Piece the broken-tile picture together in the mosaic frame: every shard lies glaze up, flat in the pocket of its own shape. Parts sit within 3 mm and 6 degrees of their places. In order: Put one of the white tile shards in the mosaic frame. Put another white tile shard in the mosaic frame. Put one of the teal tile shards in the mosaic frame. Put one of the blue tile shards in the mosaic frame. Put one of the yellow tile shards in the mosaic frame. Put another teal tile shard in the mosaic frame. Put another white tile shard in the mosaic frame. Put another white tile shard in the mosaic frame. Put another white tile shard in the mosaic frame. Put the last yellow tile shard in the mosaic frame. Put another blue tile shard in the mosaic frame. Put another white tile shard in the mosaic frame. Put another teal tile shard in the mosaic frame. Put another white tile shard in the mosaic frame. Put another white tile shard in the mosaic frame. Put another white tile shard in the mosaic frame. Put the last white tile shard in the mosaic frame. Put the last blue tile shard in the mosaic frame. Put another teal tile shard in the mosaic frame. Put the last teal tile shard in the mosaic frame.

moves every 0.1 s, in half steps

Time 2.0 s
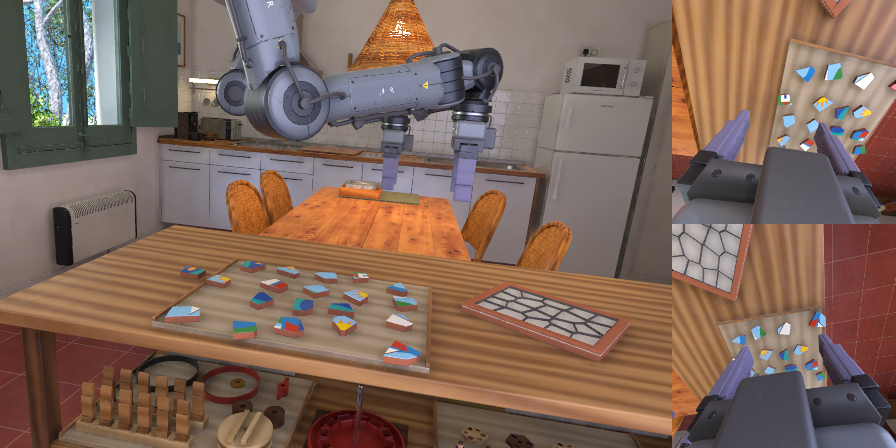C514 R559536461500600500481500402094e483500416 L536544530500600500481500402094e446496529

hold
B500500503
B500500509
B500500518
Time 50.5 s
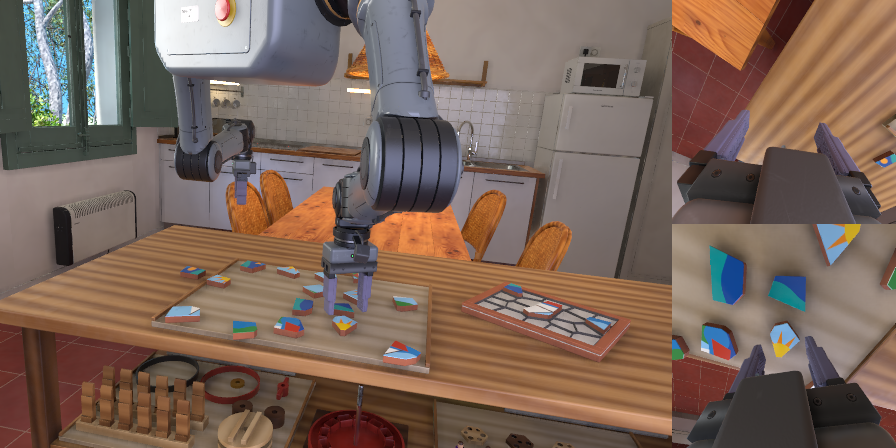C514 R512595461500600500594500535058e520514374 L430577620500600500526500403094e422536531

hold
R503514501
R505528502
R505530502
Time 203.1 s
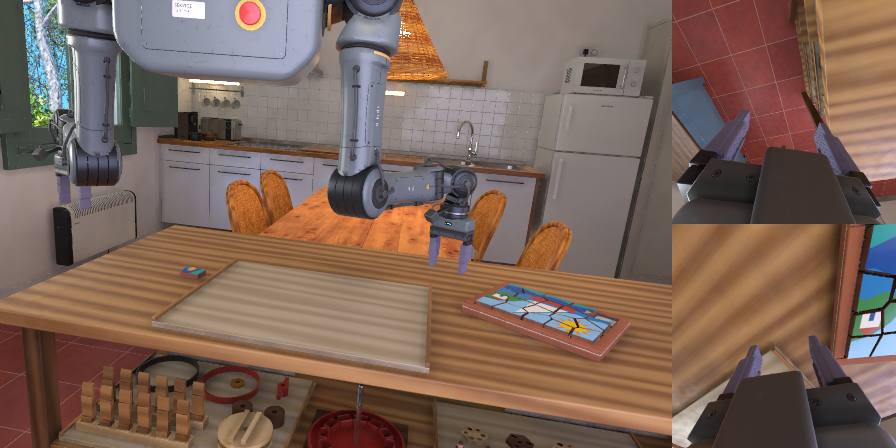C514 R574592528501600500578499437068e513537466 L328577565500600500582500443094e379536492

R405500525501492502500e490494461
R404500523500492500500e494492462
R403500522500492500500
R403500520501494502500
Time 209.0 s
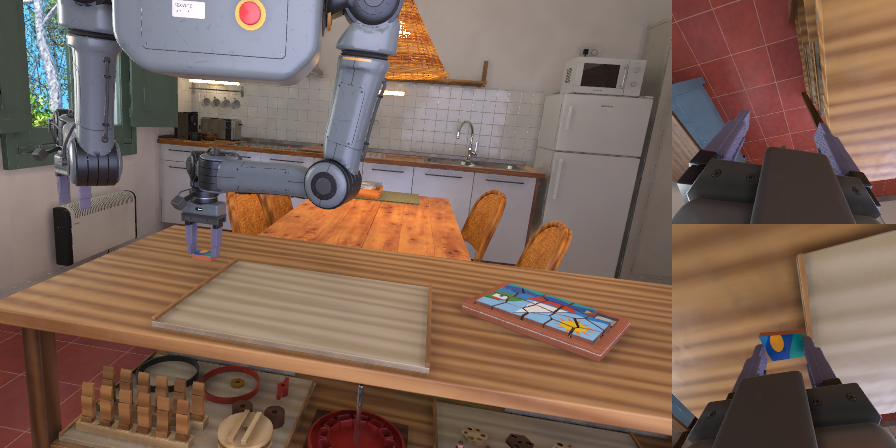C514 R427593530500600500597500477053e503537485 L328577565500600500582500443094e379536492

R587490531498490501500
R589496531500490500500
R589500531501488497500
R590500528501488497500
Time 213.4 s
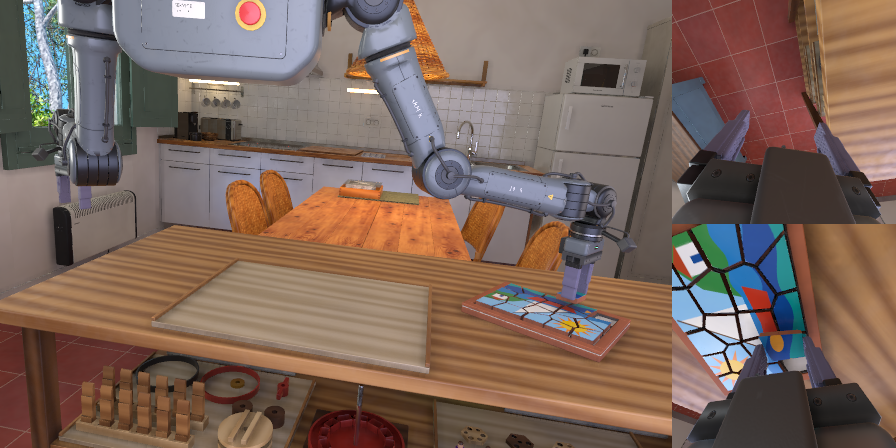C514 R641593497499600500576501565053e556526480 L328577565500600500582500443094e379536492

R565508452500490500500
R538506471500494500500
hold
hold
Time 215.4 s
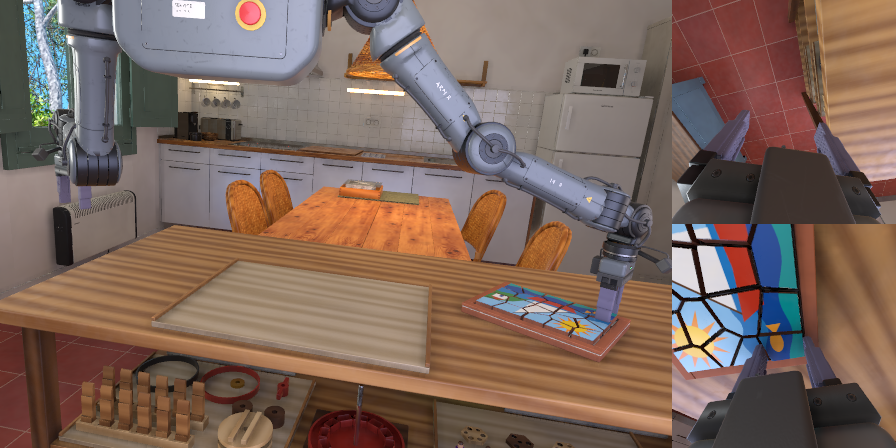C514 R655600487500600500568500573056e572514476 L328577565500600500582500443094e379536492

R500500500
R500498500
R500490500
R500476500500500500535
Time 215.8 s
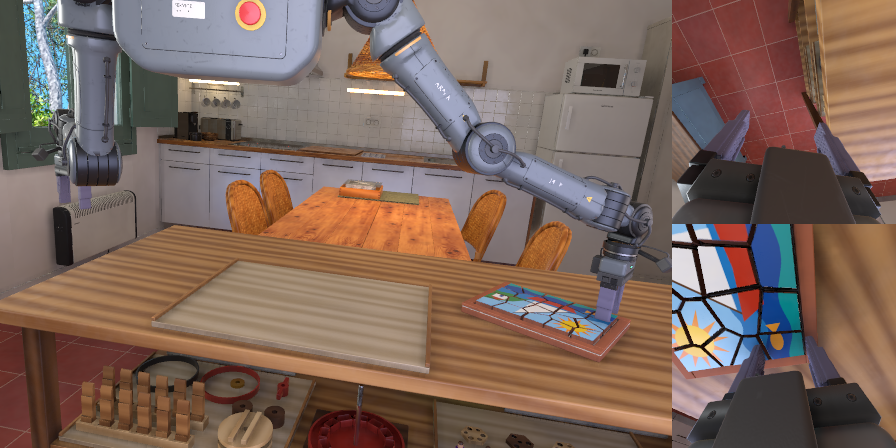C514 R655599487500600500568500573059e571514476 L328577565500600500582500443094e379536492

R494456502
R485440506
R475428512
R462424519
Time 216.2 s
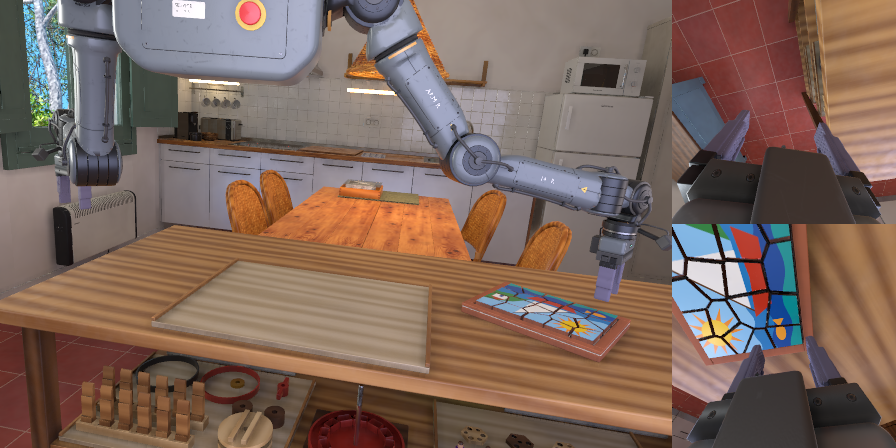C514 R653588488500600500569500573061e564520477 L328577565500600500582500443094e379536492

R455432521
R455446521
R464462518
R476476511
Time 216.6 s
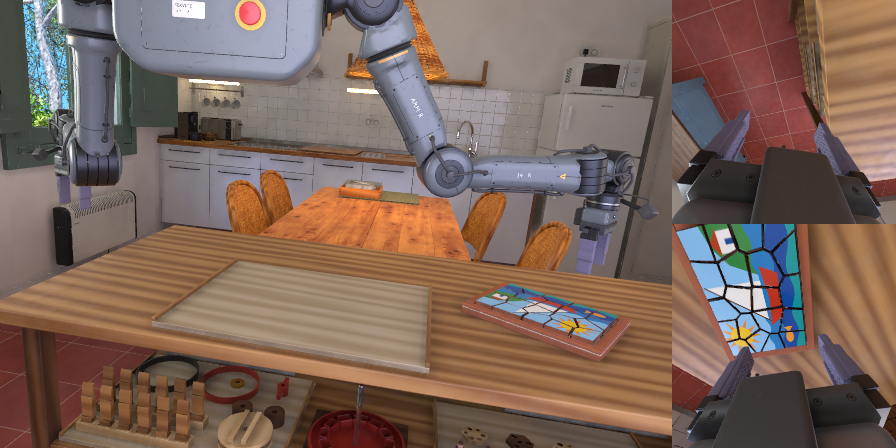C514 R644575492500600500568500573094e555526483 L328577565500600500582500443094e379536492

R487488505
R496496501
hold
hold
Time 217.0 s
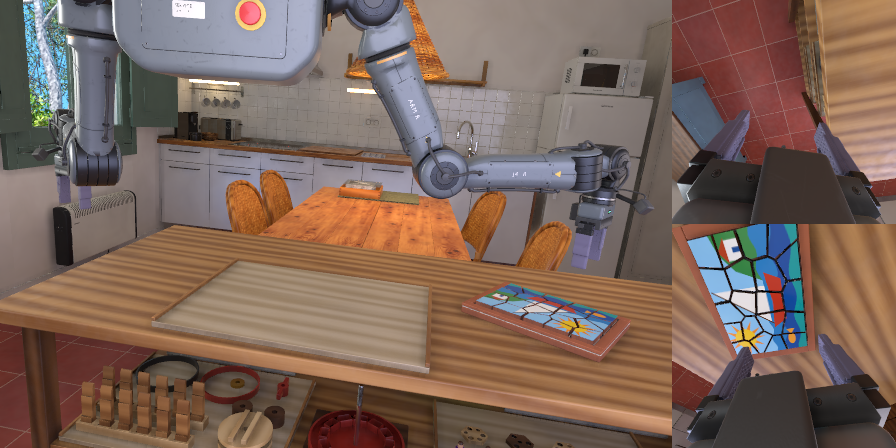C514 R642572493500600500568500573094e554527484 L328577565500600500582500443094e379536492

hold
hold
hold
hold
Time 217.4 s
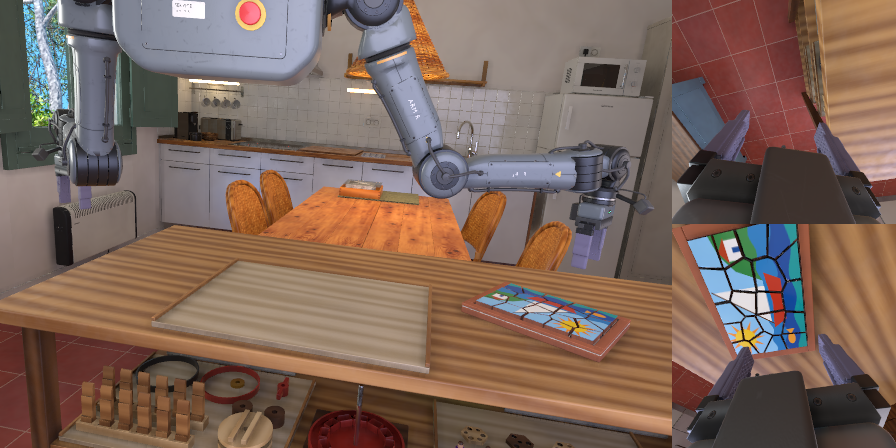C514 R642572493500600500568500573094e554527484 L328577565500600500582500443094e379536492

hold
hold
hold
hold
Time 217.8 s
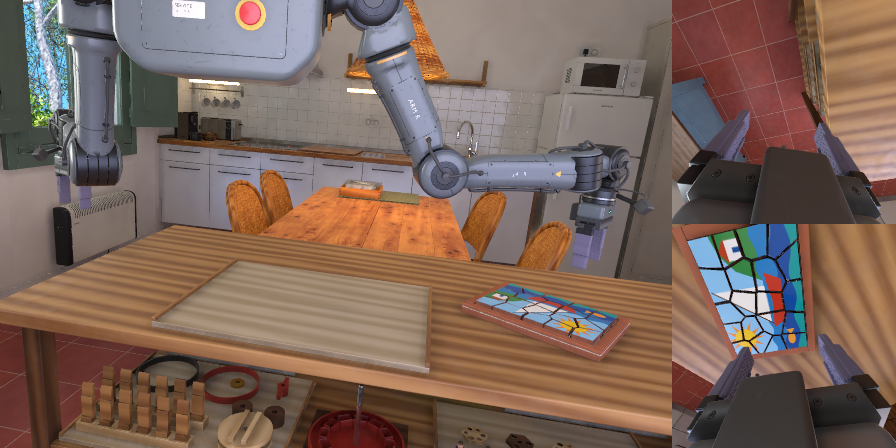C514 R642572493500600500568500573094e554527484 L328577565500600500582500443094e379536492

done
